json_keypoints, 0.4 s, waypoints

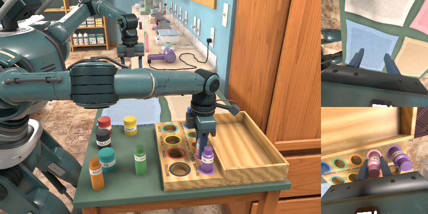R 572 -235 65, 0 0 -100, 0 -100 0, 30. L 379 229 154, 0 0 -100, 100 -1 0, 58. Base. Camera 396 -853 522, 8 89 -45, 99 -11 -2
{"right": {"points": [572.3, -235.2, 185.1, 572.1, -210.1, 65.1, 571.9, -260.5, 65.1]}, "left": {"points": [379.0, 228.9, 273.9, 418.5, 228.3, 154.0, 340.0, 228.9, 153.8]}, "base": [0.0, 0.0, 0.000]}

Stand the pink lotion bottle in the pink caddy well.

{"right": {"points": [572.6, -235.2, 183.2, 572.3, -211.9, 63.3, 571.9, -257.7, 63.1]}, "left": {"points": [378.9, 229.1, 274.7, 418.5, 228.4, 154.9, 340.0, 229.0, 154.6]}, "base": [-0.2, -0.2, 0.000]}
